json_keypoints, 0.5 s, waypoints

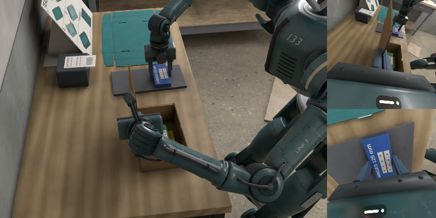R 447 -308 24, -1 -1 -100, -100 -3 1, 58. L 560 121 194, 4 -90 -43, -100 -5 1, 3. Base. Camera 586 1024 970, -8 -76 -64, -99 12 -2
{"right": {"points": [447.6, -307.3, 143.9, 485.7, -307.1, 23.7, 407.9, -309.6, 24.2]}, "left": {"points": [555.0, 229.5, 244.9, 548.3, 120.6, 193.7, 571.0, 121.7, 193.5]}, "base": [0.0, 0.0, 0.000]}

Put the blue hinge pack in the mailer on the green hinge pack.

{"right": {"points": [459.8, -270.8, 196.6, 493.0, -270.8, 76.4, 425.0, -273.0, 76.8]}, "left": {"points": [554.0, 230.0, 244.5, 549.7, 121.1, 193.3, 569.7, 122.2, 193.1]}, "base": [-0.3, -0.1, 0.000]}
